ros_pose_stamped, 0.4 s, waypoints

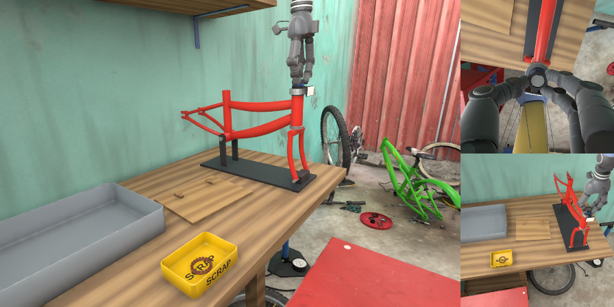R 683 -176 1127, -1 0 -100, -20 -98 0, 21, tips 0 -24 176, 15 22 178, -15 16 176. Base. Camera 587 672 1169, 35 -88 -32, -94 -35 -4
pose: {position: {x: 0.6829, y: -0.1763, z: 1.1272}, orientation: {x: 0.995, y: -0.103, z: -0.003, w: 0.001}}
gripper: {position: 0.0208}
thumb: {thumb_x: 0.0000, thumb_y: -0.0241, thumb_z: 0.1759}
index: {index_x: 0.0152, index_y: 0.0221, index_z: 0.1777}
middle: {middle_x: -0.0152, middle_y: 0.0164, middle_z: 0.1760}
base: {forward: 0.0000, left: 0.0000, turn_left: 0.000}

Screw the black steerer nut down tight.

pose: {position: {x: 0.6847, y: -0.1786, z: 1.1279}, orientation: {x: 0.879, y: -0.477, z: -0.001, w: 0.003}}
gripper: {position: 0.0059}
thumb: {thumb_x: 0.0000, thumb_y: -0.0033, thumb_z: 0.1678}
index: {index_x: 0.0152, index_y: 0.0065, index_z: 0.1725}
middle: {middle_x: -0.0152, middle_y: 0.0080, middle_z: 0.1729}
